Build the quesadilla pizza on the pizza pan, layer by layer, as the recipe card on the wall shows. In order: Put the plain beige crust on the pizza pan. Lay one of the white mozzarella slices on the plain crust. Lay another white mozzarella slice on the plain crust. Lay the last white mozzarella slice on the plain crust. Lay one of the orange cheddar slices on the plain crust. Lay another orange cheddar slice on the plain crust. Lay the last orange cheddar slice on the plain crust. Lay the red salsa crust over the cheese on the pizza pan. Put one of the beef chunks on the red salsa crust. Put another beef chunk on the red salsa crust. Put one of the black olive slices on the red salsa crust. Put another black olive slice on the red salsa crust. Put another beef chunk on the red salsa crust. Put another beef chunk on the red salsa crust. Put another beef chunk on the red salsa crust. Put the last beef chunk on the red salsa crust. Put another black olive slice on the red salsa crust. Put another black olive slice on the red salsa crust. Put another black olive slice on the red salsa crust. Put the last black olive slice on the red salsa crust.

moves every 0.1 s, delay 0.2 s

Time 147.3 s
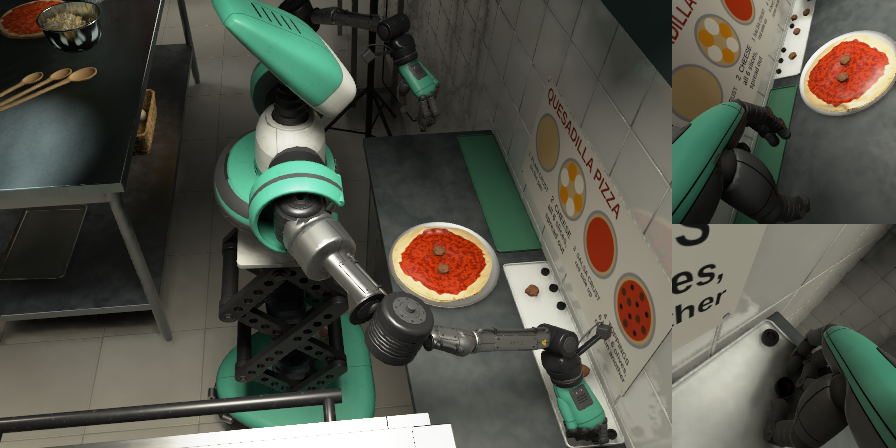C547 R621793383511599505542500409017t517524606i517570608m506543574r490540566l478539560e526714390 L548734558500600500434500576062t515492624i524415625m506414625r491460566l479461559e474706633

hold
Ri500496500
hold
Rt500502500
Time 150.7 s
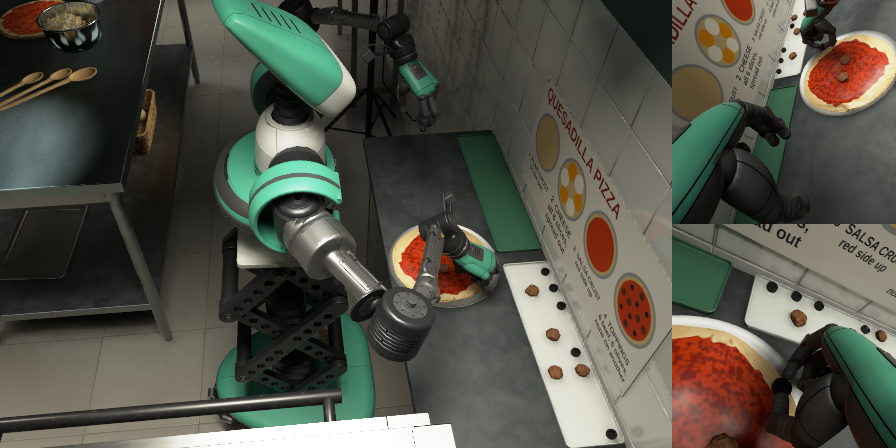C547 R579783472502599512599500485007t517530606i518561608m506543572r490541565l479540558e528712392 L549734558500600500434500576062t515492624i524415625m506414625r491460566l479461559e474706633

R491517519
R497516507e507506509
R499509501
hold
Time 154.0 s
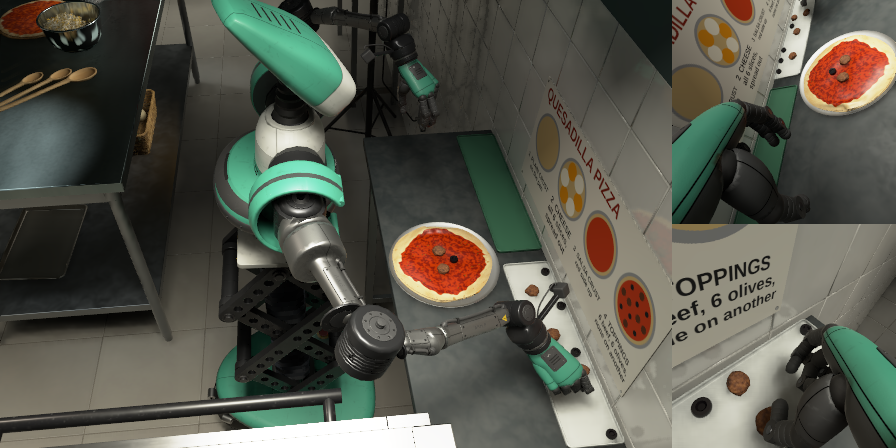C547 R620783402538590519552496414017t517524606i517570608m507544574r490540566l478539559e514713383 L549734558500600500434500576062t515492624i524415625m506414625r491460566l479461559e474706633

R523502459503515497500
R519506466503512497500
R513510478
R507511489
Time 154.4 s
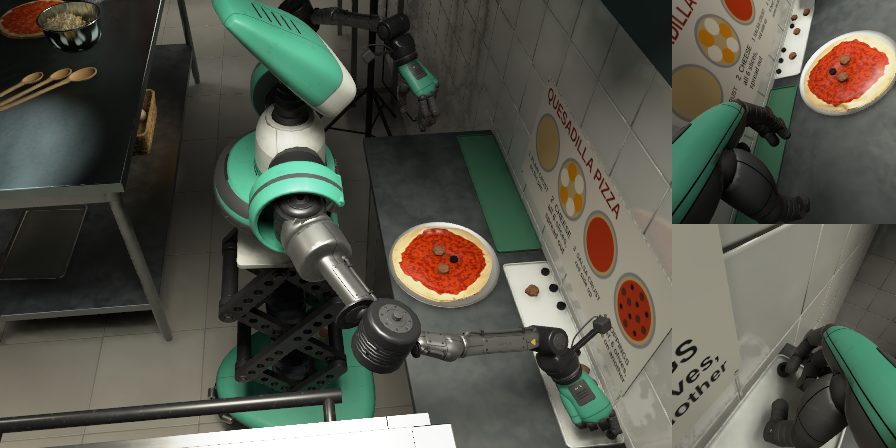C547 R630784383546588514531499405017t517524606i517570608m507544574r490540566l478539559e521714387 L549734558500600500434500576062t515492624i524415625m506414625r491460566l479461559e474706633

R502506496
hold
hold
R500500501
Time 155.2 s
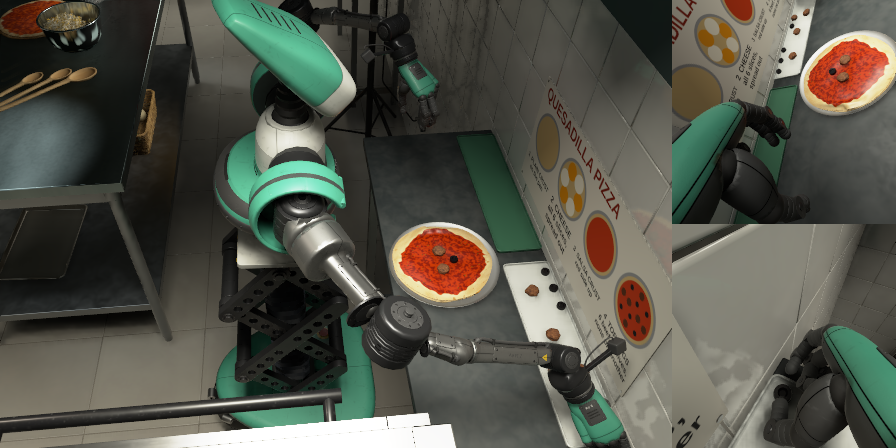C547 R634788377549586513526500403014t517526606i517567608m507544574r490540566l478539559e525716390 L549734558500600500434500576062t515492624i524415625m506414625r491460566l479461559e474706633

Rt500499500i500496500
Ri500496500
Rt500504500i500496500
Rt500504500r501500500
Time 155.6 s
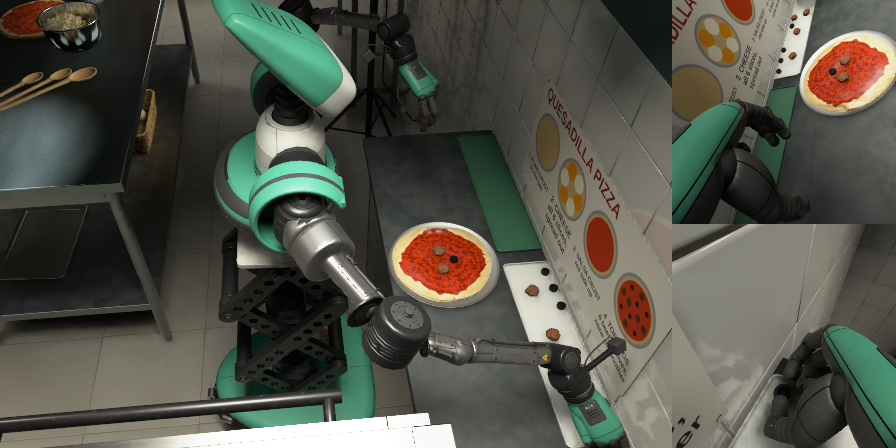C547 R634788377549586513526500403009t517528606i518562608m507544574r490540566l478539559e525716390 L549734558500600500434500576062t515492624i524415625m506414625r491460566l479461559e474706633

Rt500504500i500499500
Rt500504500
Rt500505497i501493497m500500499r500500499l501501499
Rt500499500i500499500m499500500r499500500l501500500
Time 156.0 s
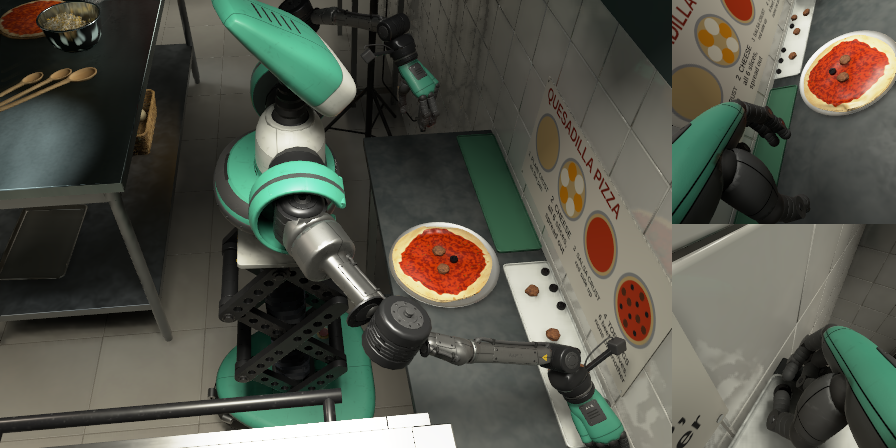C547 R634788377548586513526500403003t517533606i518560608m507544574r490540566l478539559e525716390 L549734558500600500434500576062t515492624i524415625m506414625r491460566l479461559e474706633

R500500500t500501499i500498499
R500503500500501500500t500499501i499503501m500500501r500500501l500500501
R501505500t500500501
R501505500
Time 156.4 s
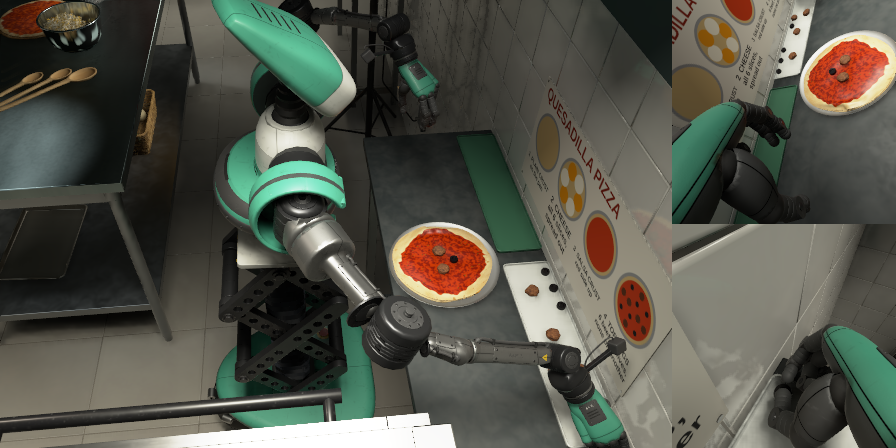C547 R634788377549586513526500403000t518535605i519557607m506543574r490540566l479539559e525716390 L549734558500600500434500576062t515492624i524415625m506414625r491460566l479461559e474706633

R500505500
R499505500
R500505500
R500505500
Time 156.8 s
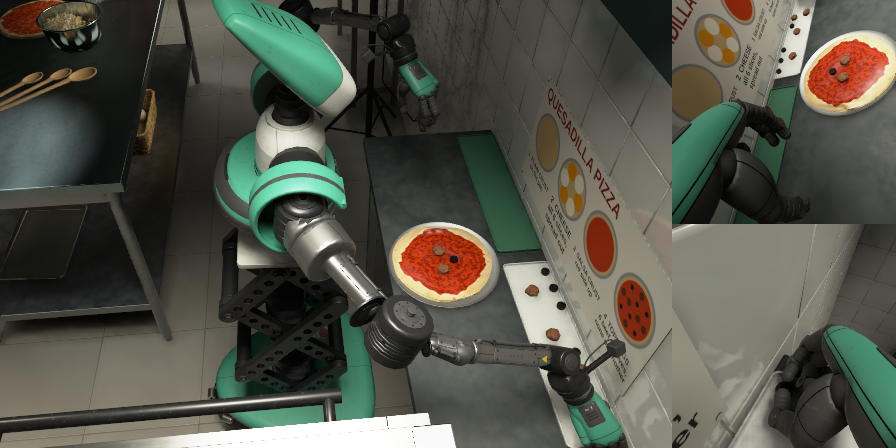C547 R634791377549586513525500403001t517535606i518559607m506543574r490540566l479539560e526717390 L549734558500600500434500576062t515492624i524415625m506414625r491460566l479461559e474706633

R500505500
R500499500
Ri500501501
hold
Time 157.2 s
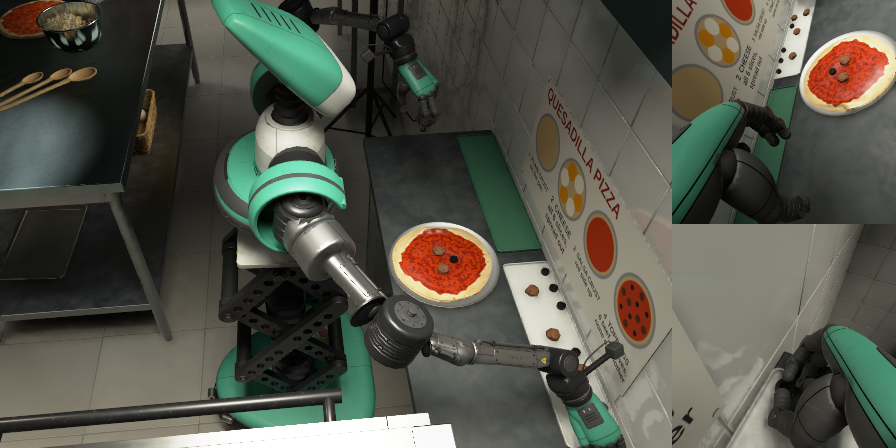C547 R634792377549586513525500403001t518535606i518559607m506543574r490540566l479539560e526718391 L548734558500600500434500576062t515492624i524415625m506414625r491460566l479461559e474706633

hold
hold
hold
hold
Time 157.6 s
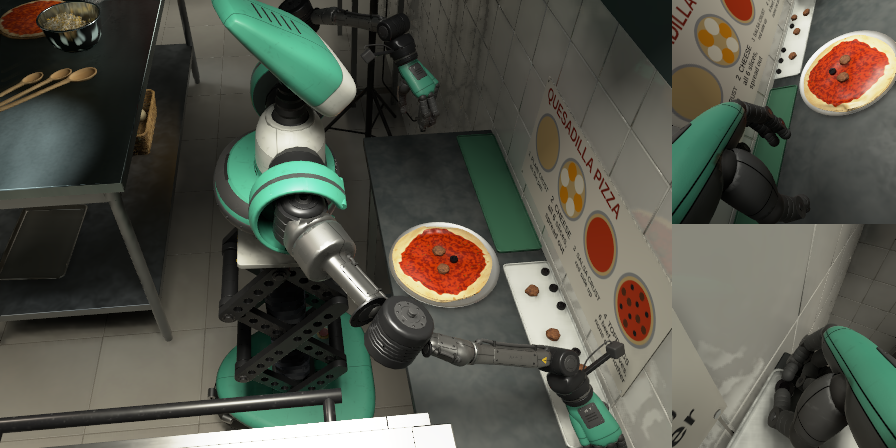C547 R634791377549586513525500403002t518535606i518559608m506543574r490540566l479539560e526718391 L549734558500600500434500576062t515492624i524415625m506414625r491460566l479461559e474706633

R498500506
R496500514
R494500519
R494501519i499500500
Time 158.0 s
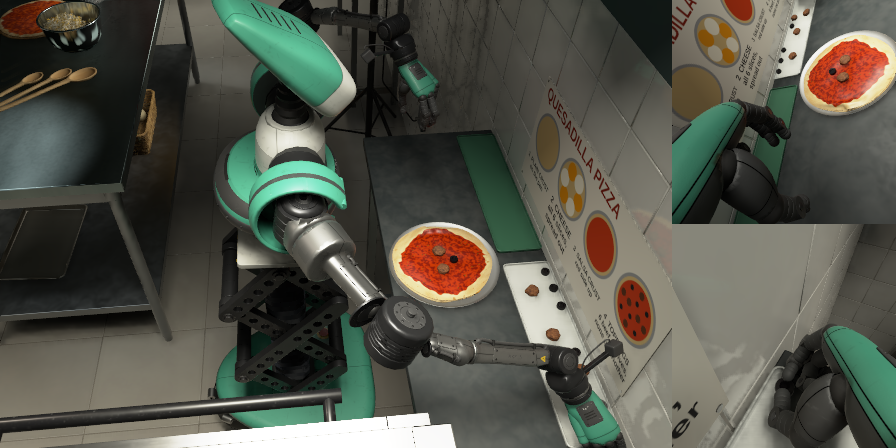C547 R634791379549586513525500403002t518535606i518559608m506543574r490540566l479539560e526718390 L549734558500600500434500576062t515492624i524415625m506414625r491460566l479461559e474706633

R494501518
R495501516500500501500
R497500510
Ri500499501
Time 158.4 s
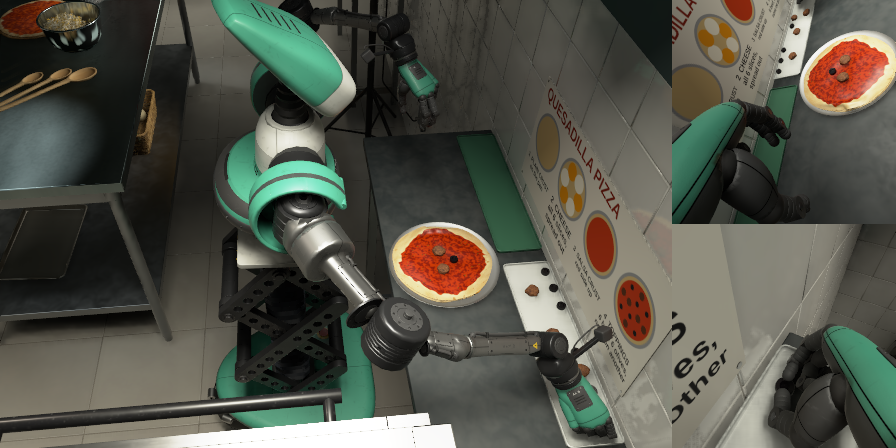C547 R631791386549586512525500403002t518535607i518560608m506543574r490540566l479539560e525718390 L548734558500600500434500576062t515492624i524415625m506414625r491460566l479461559e474706633

hold
Ri500499500
Rt500497500i499502500
R501500500t499492500i498509500
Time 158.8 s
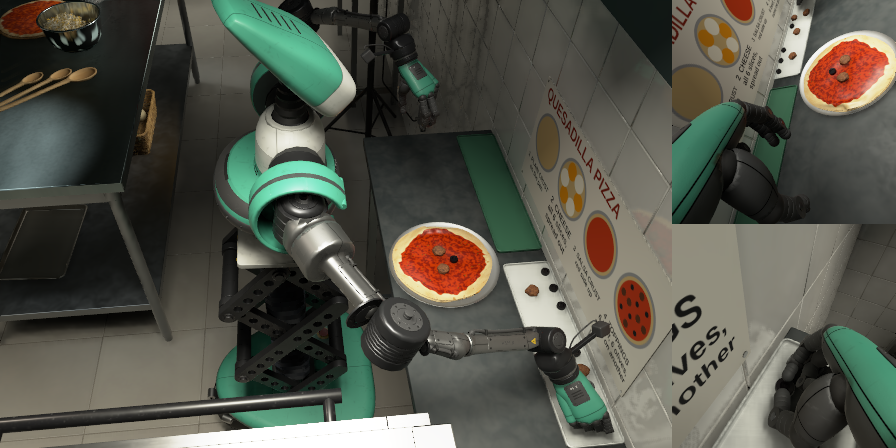C547 R631791388548587512525500403002t518535607i518559608m506543574r490540566l479539560e525718389 L548734558500600500434500576062t515492624i524415625m506414625r491460566l479461559e474706633

R501499501t500490501i498513499
R501497501t500492501i498512499
R500496500t500496500
R500496499i500499500
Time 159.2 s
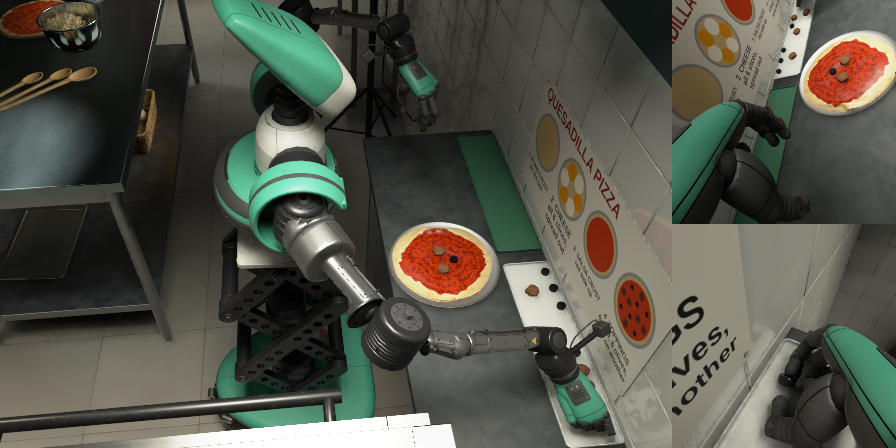C547 R631791388548587512525500403015t517526607i517569608m506543574r490540566l479539560e525718390 L549734558500600500434500576062t515492624i524415625m506414625r491460566l479461559e474706633

R500497500
R500498500
Ri500498500
hold
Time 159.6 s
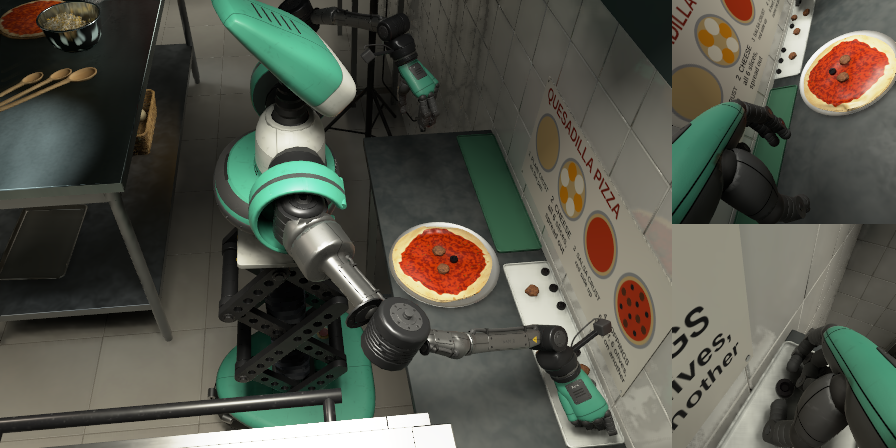C547 R631790388548587513525500403018t517524607i517571607m506543574r490540566l479539560e524717389 L548734558500600500434500576062t515492624i524415625m506414625r491460566l479461559e474706633

hold
R500500499499499502500
R500501497498499505500
R500502497498500506500
R500504499
R500504500500500501500
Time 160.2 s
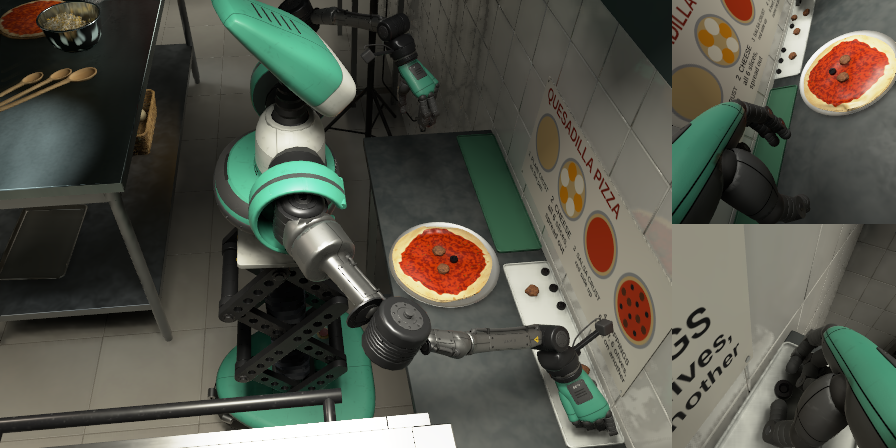C547 R631790387545588512525500403018t517524607i517569607m506543574r490540566l479539560e525717390 L548734558500600500434500576062t515492624i524415625m506414625r491460566l479461559e474706633

R499505500
R499505500
R500505500
R501505500
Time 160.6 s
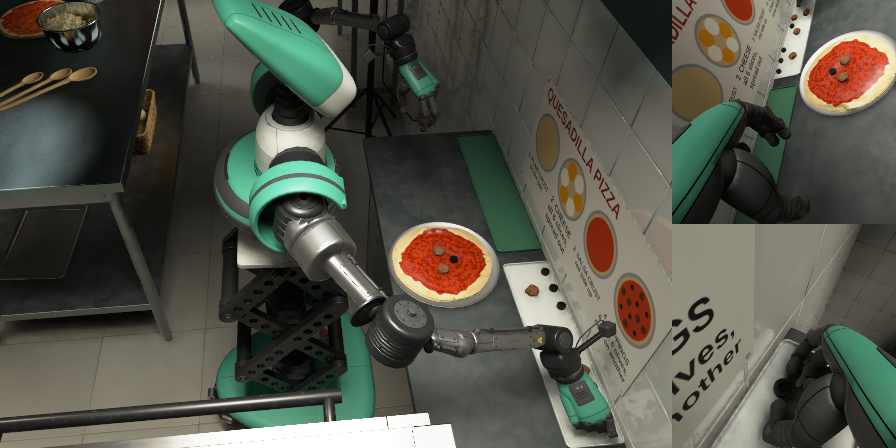C547 R631792387542590511525500403018t517524607i517569607m506543574r490540566l479539560e526718391 L549734558500600500434500576062t515492624i524415625m506414625r491460566l479461559e474706633

R500500500
Rt500501500
hold
hold
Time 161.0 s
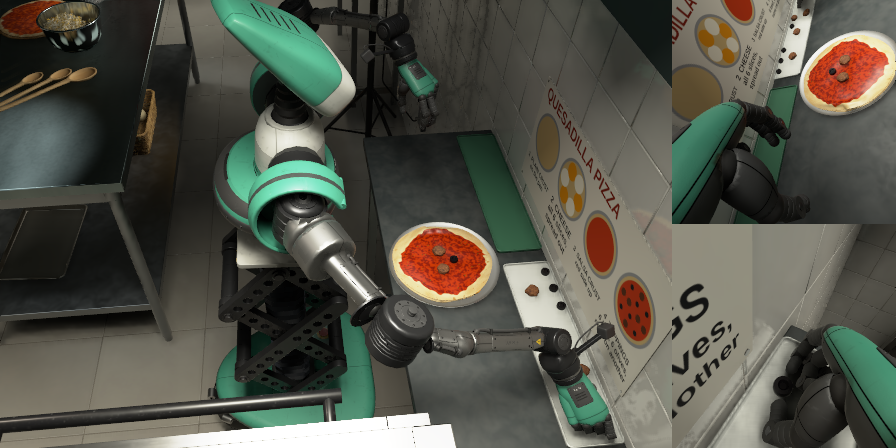C547 R631793387542590511525500403018t517524607i517569607m506543574r490540566l479539560e526718391 L548734558500600500434500576062t515492624i524415625m506414625r491460566l479461559e474706633

Ri500501501
hold
Rt500502500i500498501
Rt500505500i500495500
hold
Ri500495500
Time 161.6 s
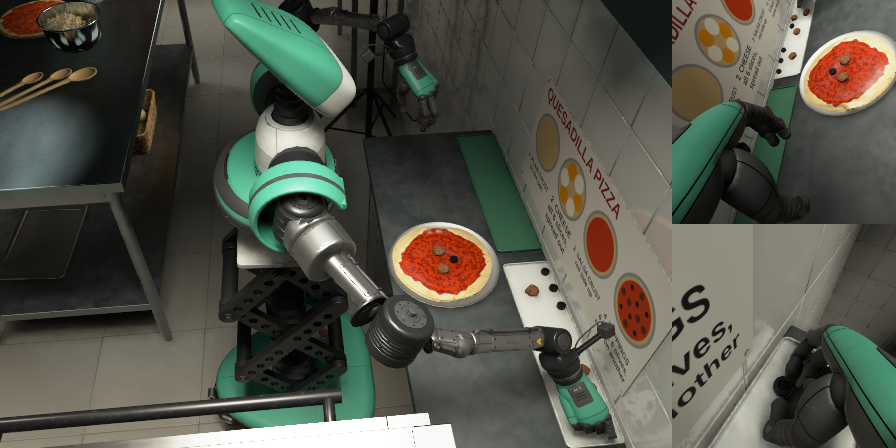C547 R631793387542590511525500403016t517525607i517569608m506543574r490540566l479539560e526718391 L548734558500600500434500576062t515492624i524415625m506414625r491460566l479461559e474706633

Rt500502500i500497500
hold
Rt500498500
Rt500499499i500497499m500500498r500500498l500500498
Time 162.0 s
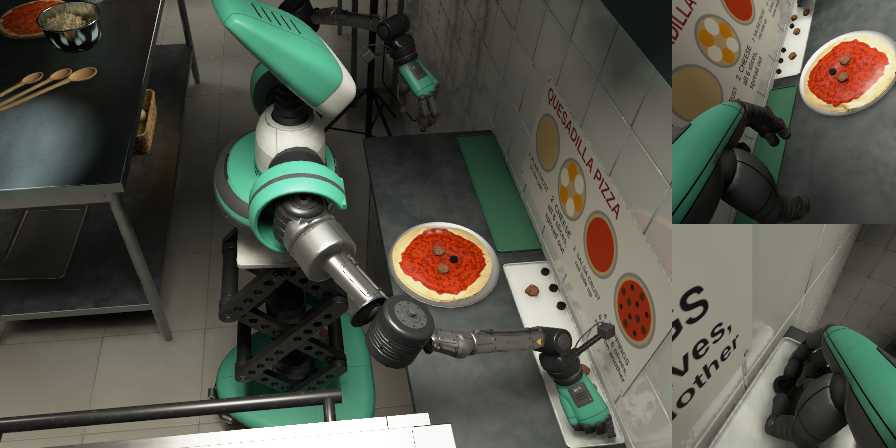C547 R631793387542590511525500403009t517530607i518564608m506543574r490540566l479539560e526718391 L548734558500600500434500576062t515492624i524415625m506414625r491460566l479461559e474706633

Rm500500497r500500497
Rm500500497l500500497
Rt500501500m500500498r500501498
Rm500500498r500501498
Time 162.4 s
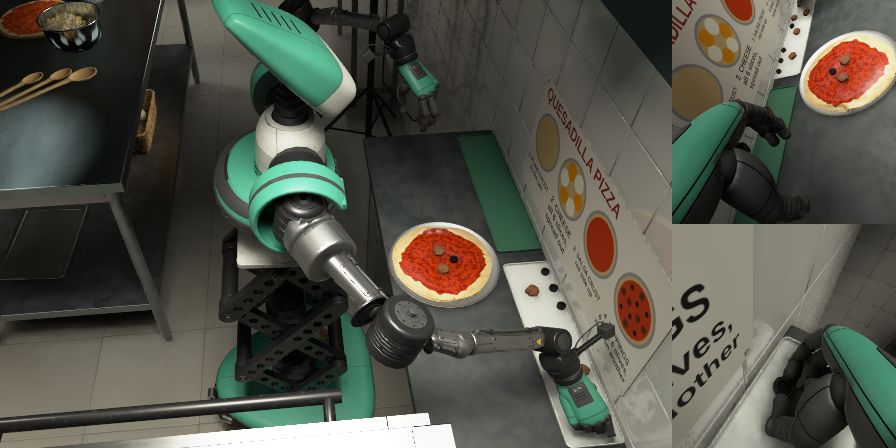C547 R631793387542590511525500403009t517529606i518562607m506543572r490540564l479539558e526718391 L549734558500600500434500576062t515492624i524415625m506414625r491460566l479461559e474706633

hold
R500498500t500501500i500498500l501501499
R499488501
R497477504500499500500
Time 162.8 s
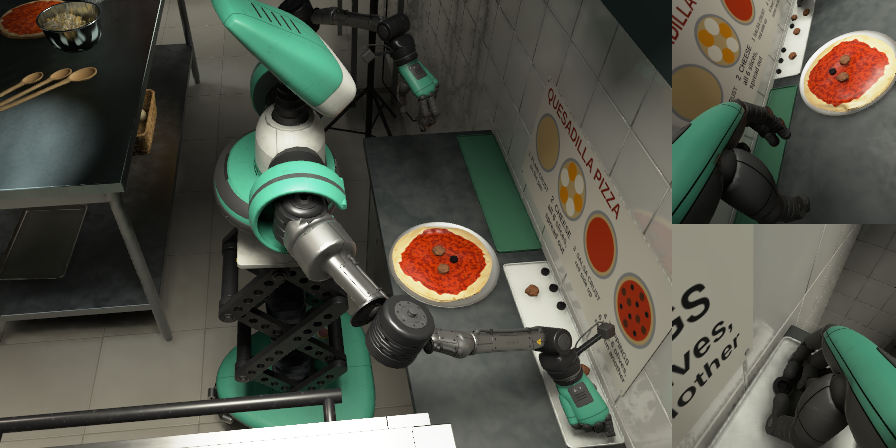C547 R631793387542590511525500403008t517530606i518562607m507543570r490541562l478539556e526718391 L548734558500600500434500576062t515492624i524415625m506414625r491460566l479461559e474706633

R487475516500495500500t500501500
R477480529499489500500l500500501
R471488537499484501500m500500501r500500501
R468496541499481501500
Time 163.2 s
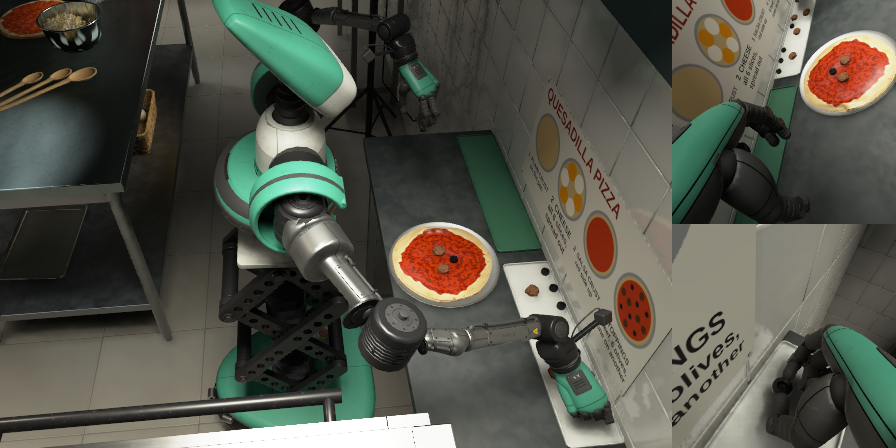C547 R627785392542590513530500405007t517530606i518561608m507543570r490541562l479540556e523716388 L549734558500600500434500576062t515492624i524415625m506414625r491460566l479461559e474706633

R468500543499480501500m500500502l500499501
R468501543499480501500r500500501
R468500543499480501500l500500501
R467500543499480501500m500500501
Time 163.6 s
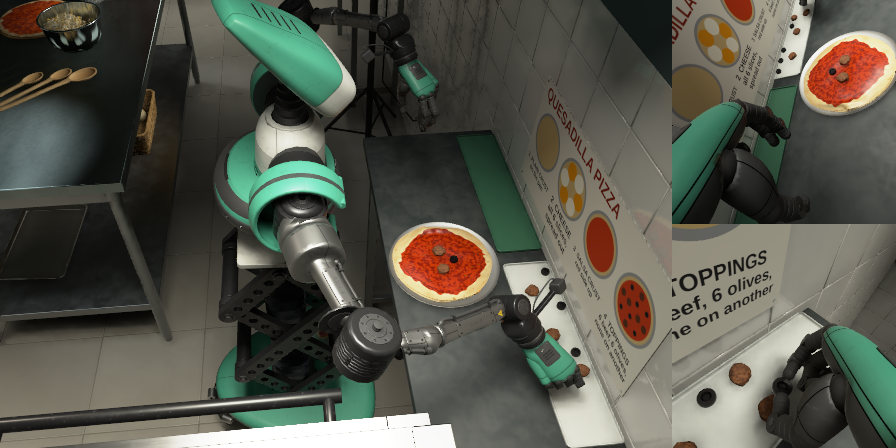C547 R614783410536591522554498416006t517531607i518561608m507543571r490541563l479539557e512714382 L548734558500600500434500576062t515492624i524415625m506414625r491460566l479461559e474706633

R468500543499480501500i500499500r500499501
R468500543499480501500m500500501
R468501542499480501500l500500501
R468501543499480501500
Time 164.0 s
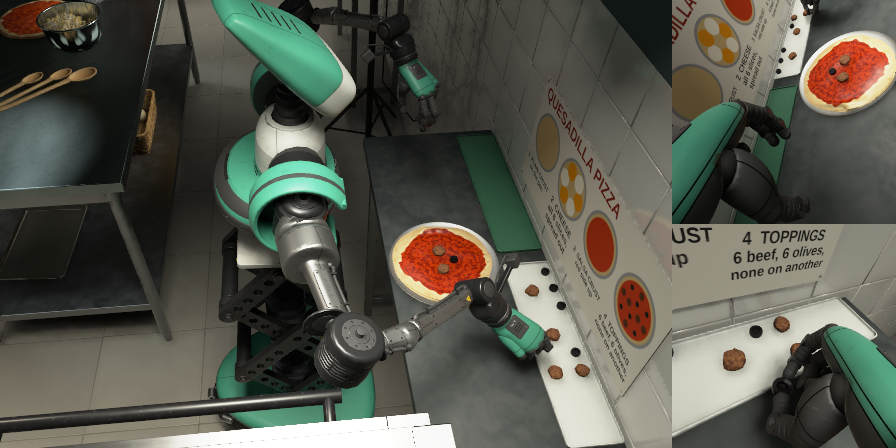C547 R600783428528592529576498435006t517531607i518561608m507543572r490540564l478540558e505714379 L548734558500600500434500576062t515492624i524415625m506414625r491460566l479461559e474706633

R469500543499480501500
R468500543499480501500
R468500543499480501500
R468500543499481501500e507500502
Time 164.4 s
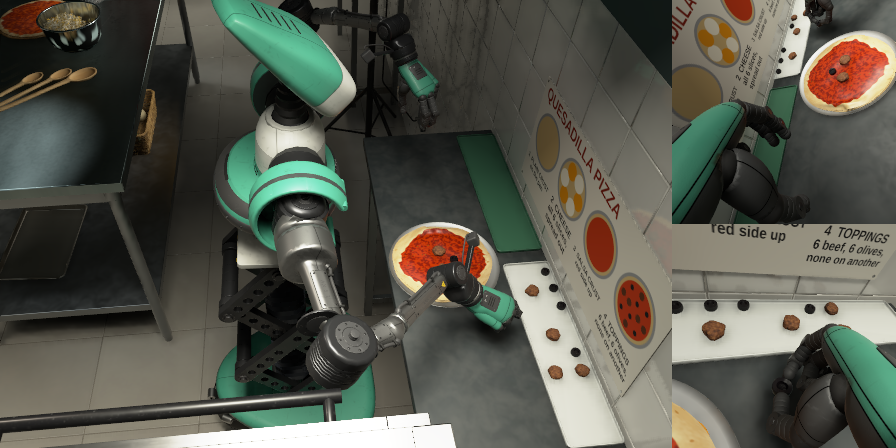C547 R587783447517593534591498459006t517531606i518561608m507543572r490540565l478540559e502714379 L548734558500600500434500576062t515492624i524415625m506414625r491460566l479461559e474706633

R469500543499481501500e511499503
R469500543499480501500m500500501
R468501543499480501500
R469501542499481501500
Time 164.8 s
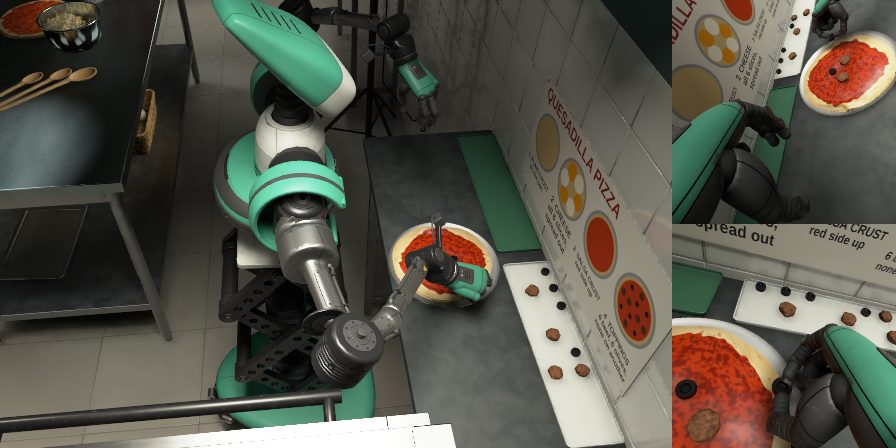C547 R573783465507593535599498487006t517531606i518561608m507543572r490540565l478540559e505714379 L548734558500600500434500576062t515492624i524415625m506414625r491460566l479461559e474706633

R472505538499484501500
R476511533499487501500
R484517521500492501500
R493518510
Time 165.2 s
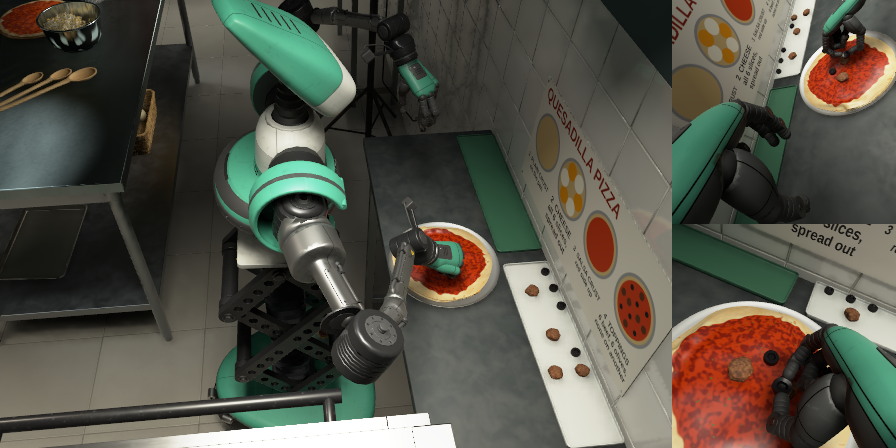C547 R560784482496594534599499512006t517531606i518561608m507543573r490540565l478540559e513716383 L548734558500600500434500576062t515492624i524415625m506414625r491460566l479461559e474706633

R498512502
R499505500
hold
hold
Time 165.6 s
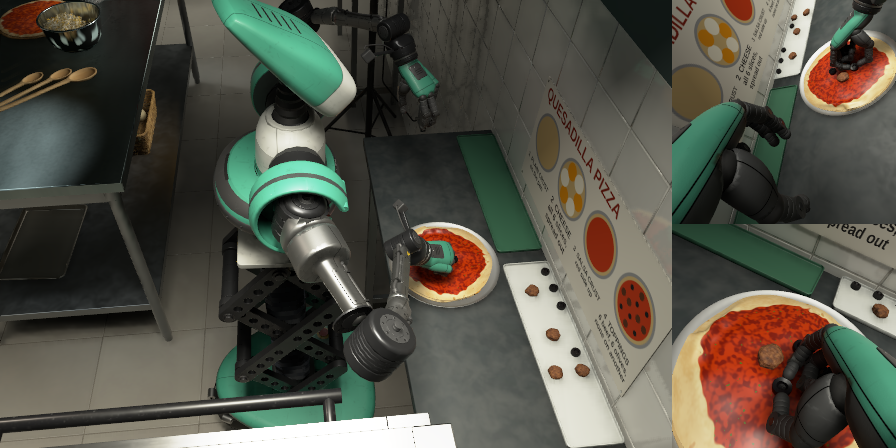C547 R557790486494594534599500517006t517531606i518561608m507543573r490540565l478540559e518720386 L549734558500600500434500576062t515492624i524415625m506414625r491460566l479461559e474706633

R500500500
R500499500t500498500i500502500r500500501
Rt500492502i499509500
R501497500t499491499i498513500m500501501l501499501
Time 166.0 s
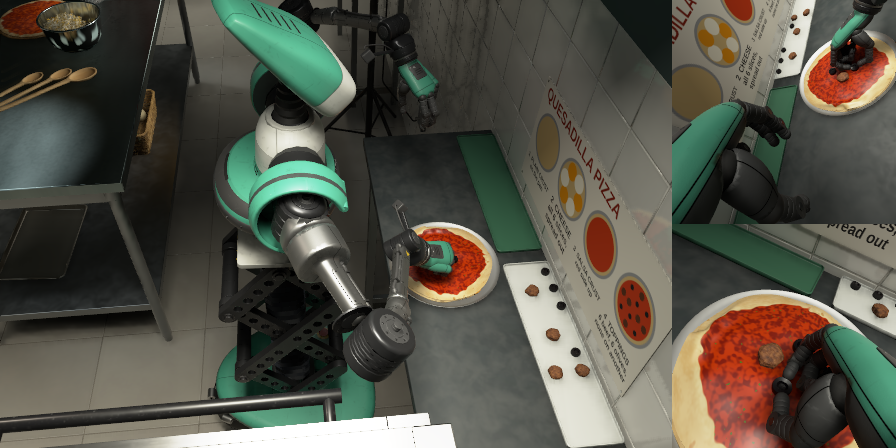C547 R557790486494594534599500517006t517531606i518561608m507543573r490540565l478540559e518720386 L549734558500600500434500576062t515492624i524415625m506414625r491460566l479461559e474706633

R503488499t499491500i498511500r500500501
R507479498500501500500e499488498
R515479494498506501500t500497500i500502499
R523486490496512502500
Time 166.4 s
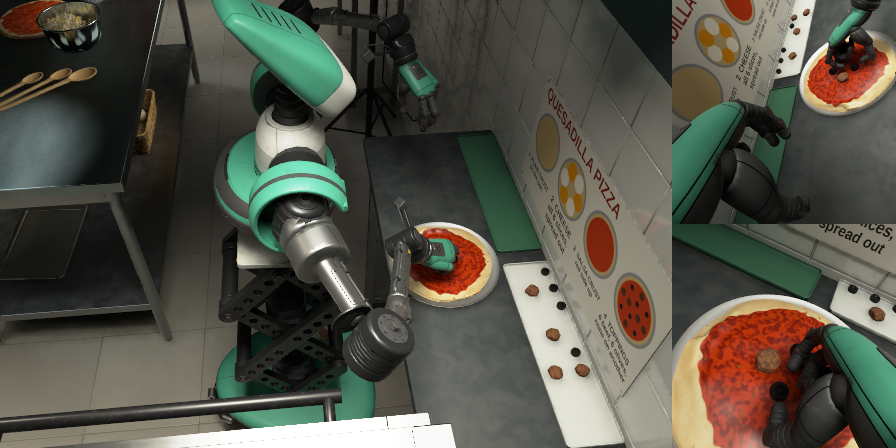C547 R558787486494594534599500517023t516520607i516574608m507544574r490540566l479539560e517719385 L549734558500600500434500576062t515492624i524415625m506414625r491460566l479461559e474706633

R527494490495515502500
R527498490495517502500
R527501490495517502500
R528501489494517502500
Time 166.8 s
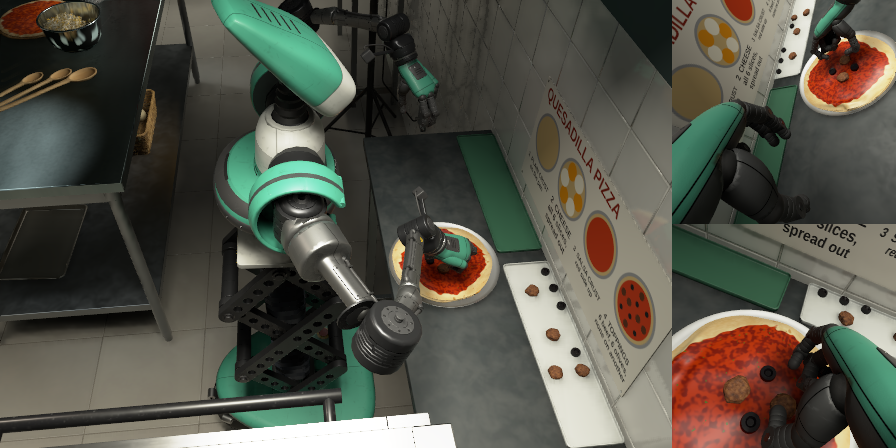C547 R567782482498596529600503499026t516519606i516575607m507544574r490540566l479539560e521716387 L548734558500600500434500576062t515492624i524415625m506414625r491460566l479461559e474706633

R528501489494517503500
R528501490495517502500
R527502490495517502500e520496518
R527501490494518502500e520497518
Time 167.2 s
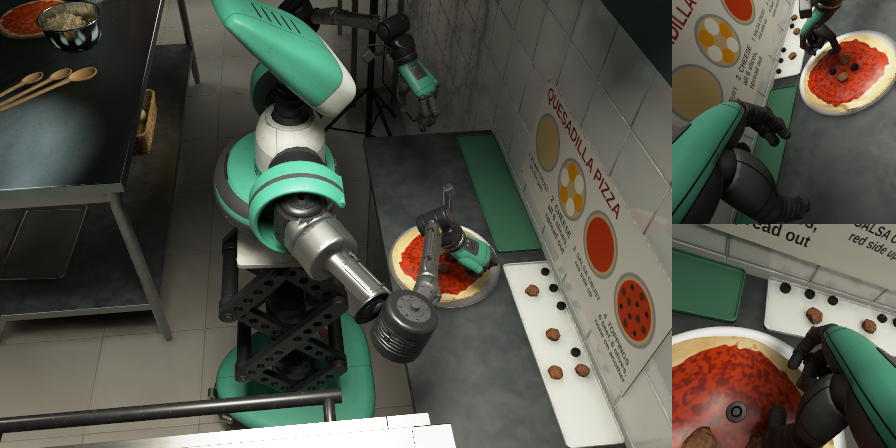C547 R579783477501597522596505474026t516519606i516575607m507544574r490540566l479539560e528716392 L548734558500600500434500576062t515492624i524415625m506414625r491460566l479461559e474706633

R528500490494518502500e519499519
R528502490494517502500
R528501490494517502500
R527501490495517502500
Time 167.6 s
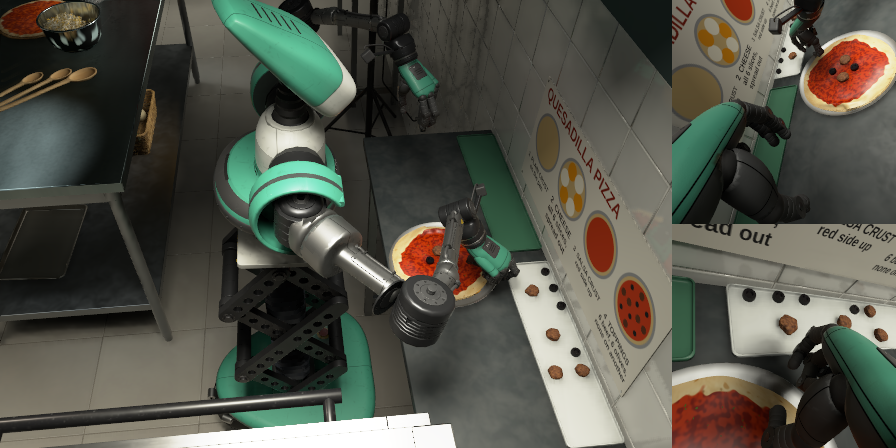C547 R591784472502599514586505450026t516519606i516575607m507544574r490540566l479539560e536715399 L549734558500600500434500576062t515492624i524415625m506414625r491460566l479461559e474706633

R528501490495517502500
R528501490495517502500
R528503490495517502500
R527505491495515502500e514501526
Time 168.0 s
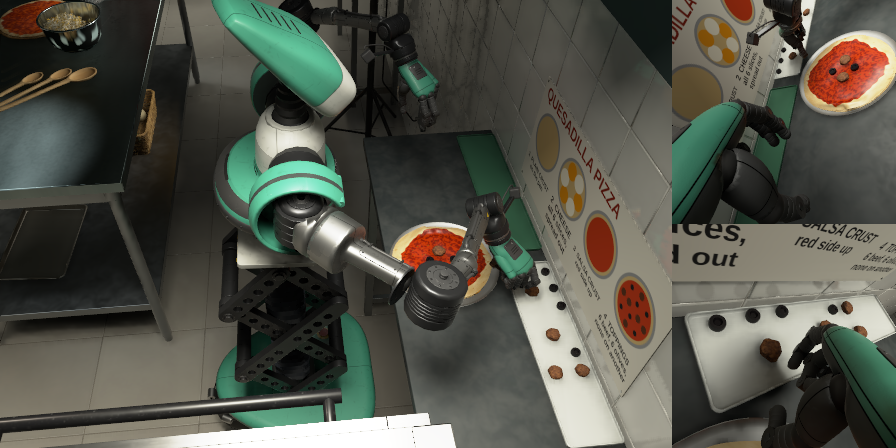C547 R603784467502600506571503429026t516519606i516575607m507544574r490540566l479539560e543716408 L548734558500600500434500576062t515492624i524415625m506414625r491460566l479461559e474706633

R521509493497509501500
R513511495498504500500
R505509496
hold
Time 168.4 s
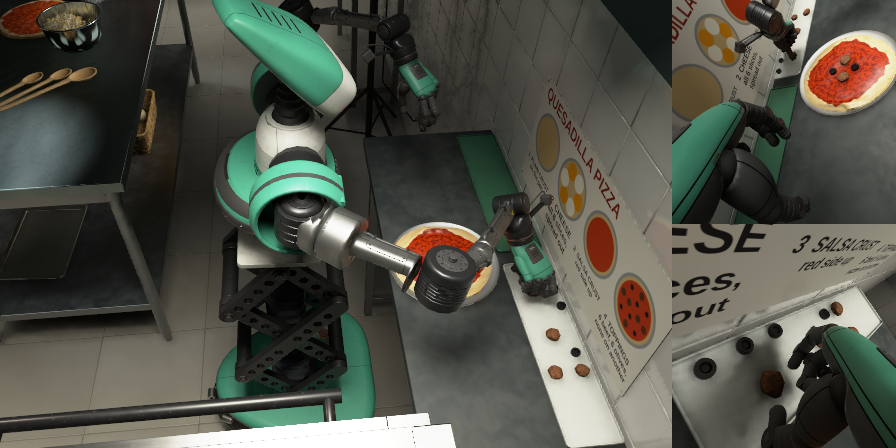C547 R613787464499600500557501418026t516519606i516575607m507544574r490540566l479539560e548717418 L549734558500600500434500576062t515492624i524415625m506414625r491460566l479461559e474706633

R500500499
hold
hold
R501502501
R502504501
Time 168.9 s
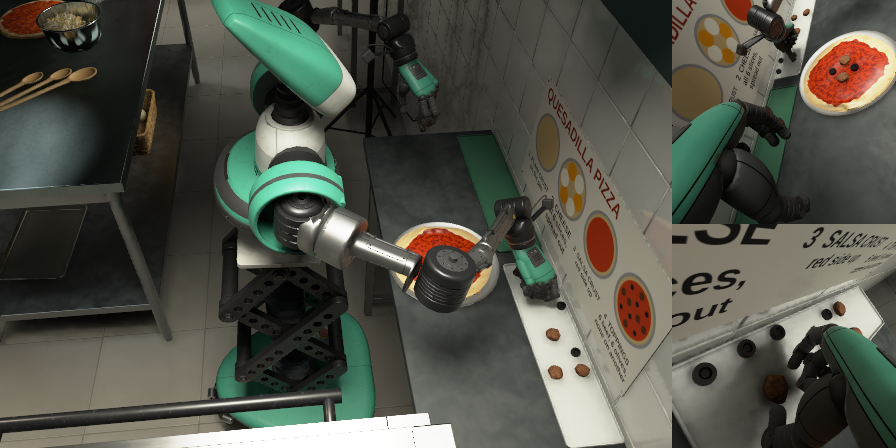C547 R614789463500600500557500418026t516519606i516575607m507544574r490540566l479539560e549718419 L548734558500600500434500576062t515492624i524415625m506414625r491460566l479461559e474706633

R502505500
R501505500
R500505500
R500505500
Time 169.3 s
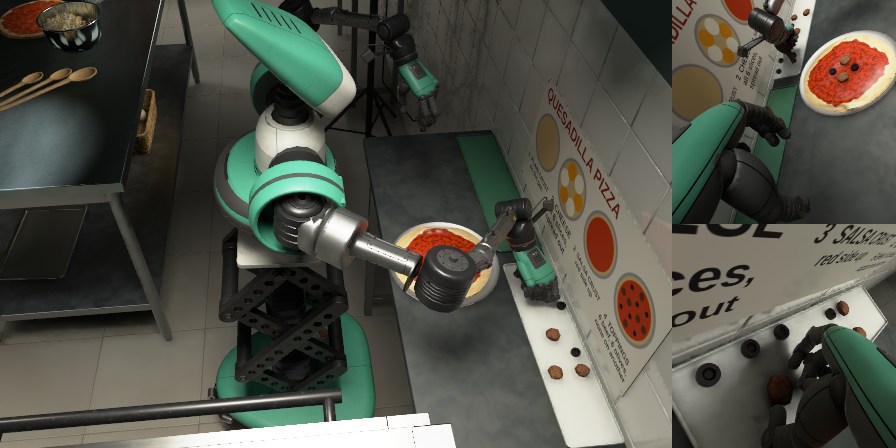C547 R615791463500600500557500418026t516519606i516575607m507544574r490540566l479539560e549719420 L549734558500600500434500576062t515492624i524415625m506414625r491460566l479461559e474706633

R500505500
R500505500
R500505500
R500499500
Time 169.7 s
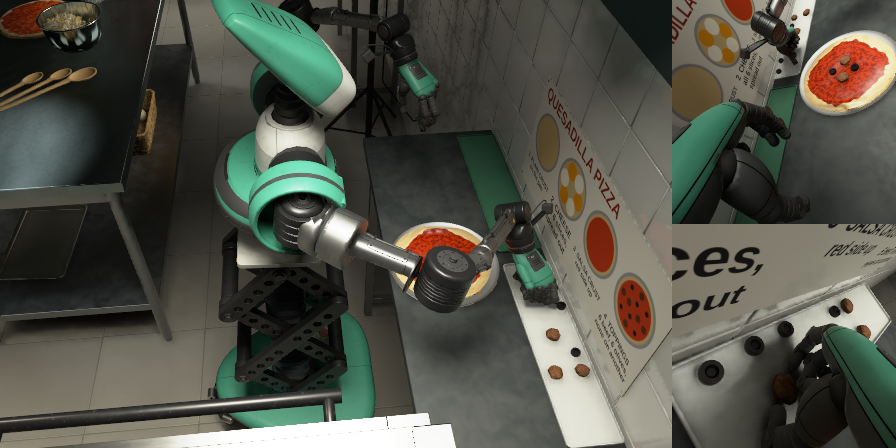C547 R615793463500600499557500418026t516519606i516575607m507544574r490540566l479539560e549720420 L549734558500600500434500576062t515492624i524415625m506414625r491460566l479461559e474706633

Ri500501501
Ri500501501
hold
hold
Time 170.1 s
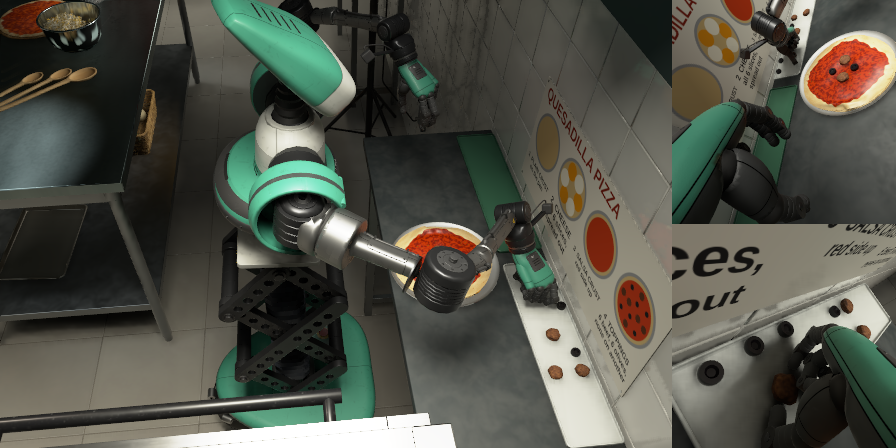C547 R615793463500600500557500418026t516519606i516575607m507544574r490540566l479539560e549720420 L549734558500600500434500576062t515492624i524415625m506414625r491460566l479461559e474706633

hold
Rt500504500i500496500
R499500501t501509500i501491500
Rt501511500i501488500
Ri501488500
R500500500i501490500
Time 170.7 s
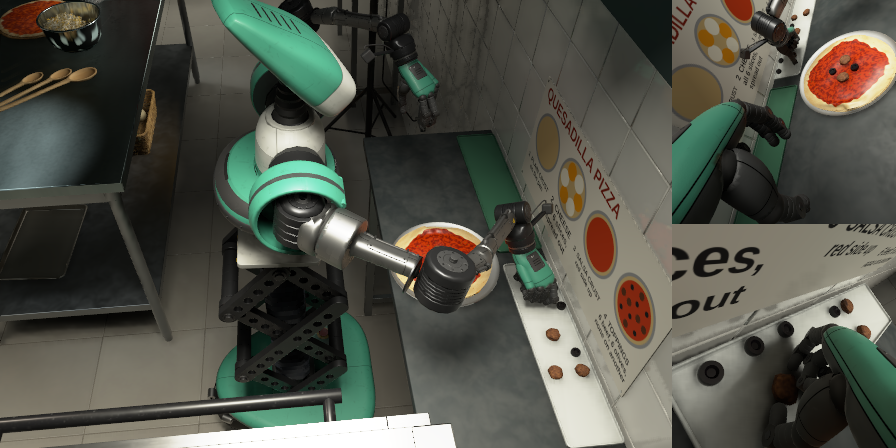C547 R615793463500600500557500418020t517522606i517572608m507544574r490540566l479539560e549720420 L549734558500600500434500576062t515492624i524415625m506414625r491460566l479461559e474706633

Rt500499500i500499499
Rt500499499i501496498m500500498r500501498l500501499
R500501500t500501498i501495498m500500497r500500497l500500498
Ri501495499m500500497l500500497
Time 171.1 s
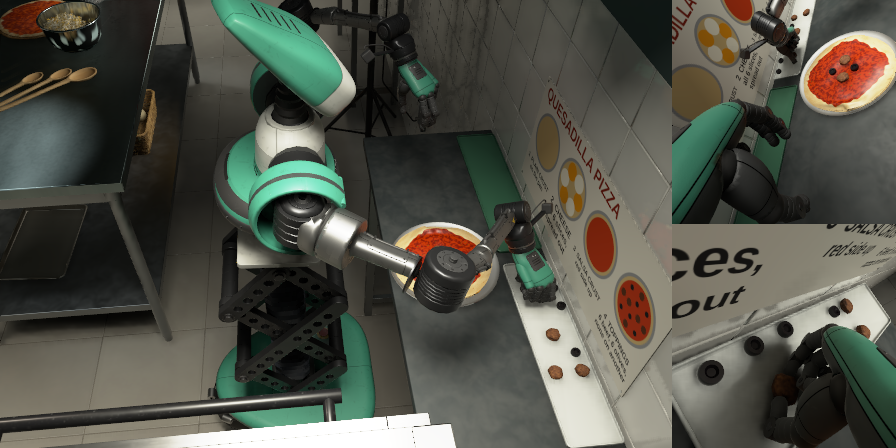C547 R615792463500600500557500418013t517526607i517564609m507544574r490540566l479539560e549720420 L548734558500600500434500576062t515492624i524415625m506414625r491460566l479461559e474706633

Rm500500497r500500497
Rl500501498
Rm500500498
Rr499501499l500501499
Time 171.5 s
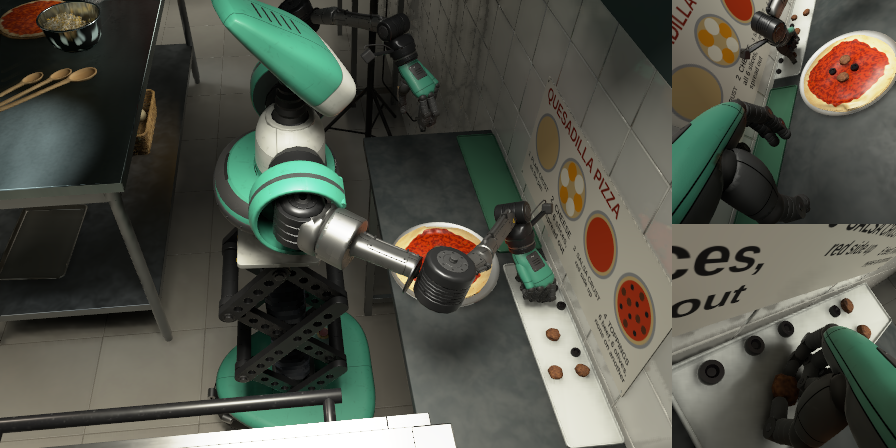C547 R615793463500600500557500418013t518526606i518563608m507544571r491540563l479539557e549720420 L548734558500600500434500576062t515492624i524415625m506414625r491460566l479461559e474706633

R499497500
R498486501
R493477505501499500500
R481476514500496500500
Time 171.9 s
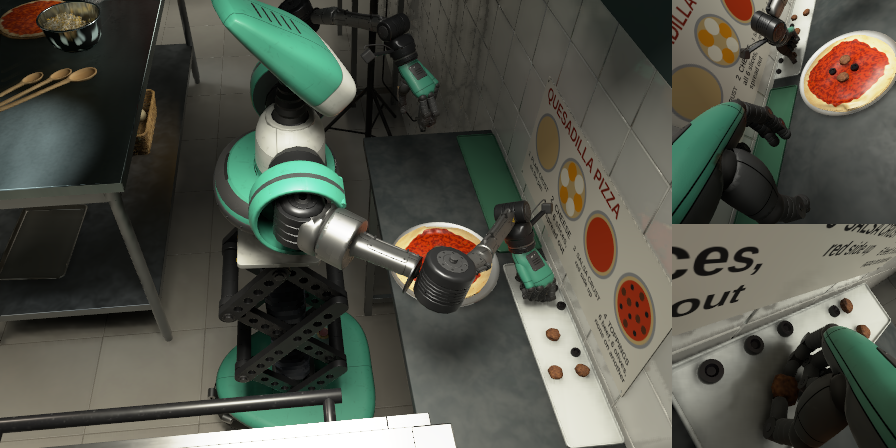C547 R614792463500600500557500418012t518526606i518563608m507544569r490541561l478540556e549720420 L549734558500600500434500576062t515492624i524415625m506414625r491460566l479461559e474706633

R469482522500493500500
R462490528500491500500e499496497
R459497530500489500500e501497501
R458500531499489501500
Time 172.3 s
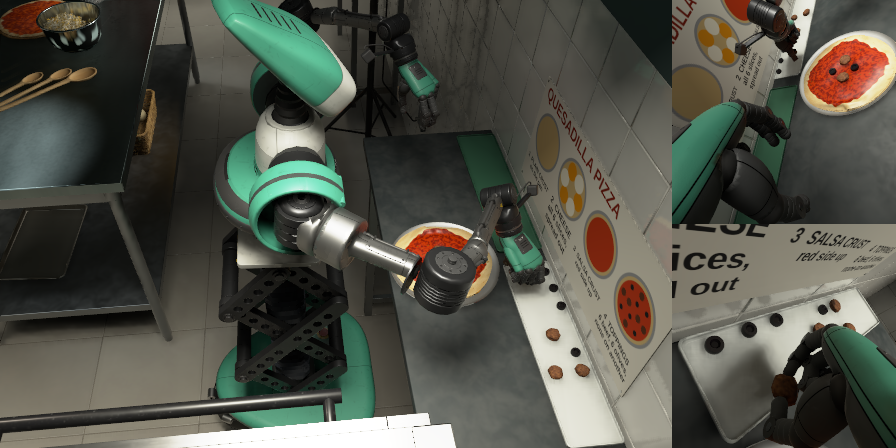C547 R605783470501600501562500422012t518526606i518563608m507544569r490541561l478540555e548717417 L549734558500600500434500576062t515492624i524415625m506414625r491460566l479461559e474706633

R460503530500490501500
R465509526500491501500
R473515520500494501500
R484518512
